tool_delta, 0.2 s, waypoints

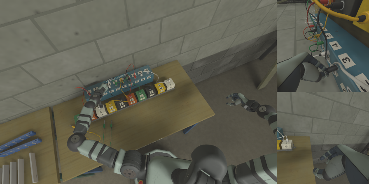R 497 846 364, -55 82 16, 28 1 96, 16, tips 12 19 104, 13 59 105, 5 36 62, -8 34 56. L -343 965 550, -48 66 58, -74 4 -67, 0, tips 9 -35 104, 14 -44 106, 5 -37 55, -8 -34 50. Base. Camera 1915, -6 89 46, 100 6 0

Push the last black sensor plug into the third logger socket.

R502501501500500500500t500500500i500500500m500500499r500500500 L516505510497504502500t506478490i505524488m500500498r500499498 B500500500
